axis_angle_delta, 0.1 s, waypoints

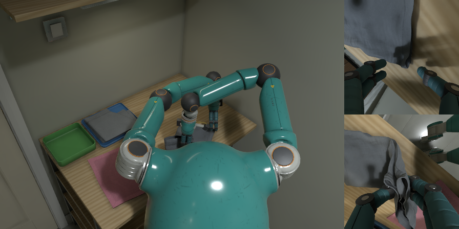R 331 44 911, 7 -1 -100, -98 16 -7, 0, tips 0 -10 145, 12 4 147, -12 5 147. L 511 -103 842, -30 -11 -95, 95 -16 -28, 56, tips 0 37 145, 12 -35 147, -12 -36 147. Base. Camera -494 146 1820, 74 -3 -67, 0 -100 4

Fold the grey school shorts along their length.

right position: 0.0 0.0 0.0; rotation: 0.29 0.59 -0.75 0.3; gripper: 0.0; thumb: 0.0 2.5 -1.5; index: 0.0 -2.0 -1.1; middle: 0.0 -2.1 -1.1
left position: 0.4 0.1 1.8; rotation: -0.42 0.71 -0.56 0.1; gripper: 5.6; thumb: 0.0 0.0 0.0; index: 0.0 0.0 0.0; middle: 0.0 0.0 0.0
base: 0.0 0.0 0.0
